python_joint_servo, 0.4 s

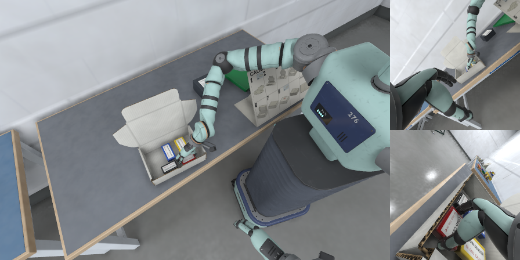R joints 66 47 -89 90 45 -53 88, 540 -162 19, 1 -5 -100, 98 22 0, 70, tips 13 -1 105, 17 83 106, 4 80 106. L joints 127 85 -142 119 -3 20 84, 437 218 262, 12 -23 -97, -46 85 -26, 68, tips 13 1 104, 17 -79 105, 3 -79 105. Torso joints 281. Base. Camera 562 214 842, -10 -53 -84, -96 26 -5
right.servo_j([1.158, 0.828, -1.557, 1.574, 0.787, -0.924, 1.529])
right.gripper.move(0.070)
right.move_thumb(0.013, -0.001, 0.105)
right.move_index(0.017, 0.083, 0.106)
right.move_middle(0.004, 0.080, 0.106)
left.servo_j([2.213, 1.489, -2.480, 2.083, -0.052, 0.347, 1.458])
left.gripper.move(0.068)
left.move_thumb(0.013, 0.001, 0.104)
left.move_index(0.017, -0.079, 0.105)
left.move_middle(0.003, -0.079, 0.105)
torso.move(0.281)
base.move(0.000, 0.000, 0.000)

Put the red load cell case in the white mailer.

right.servo_j([1.159, 0.827, -1.558, 1.570, 0.791, -0.922, 1.526])
right.gripper.move(0.074)
right.move_thumb(0.013, -0.003, 0.105)
right.move_middle(0.004, 0.083, 0.106)
left.move_index(0.017, -0.080, 0.105)
left.move_middle(0.003, -0.080, 0.105)
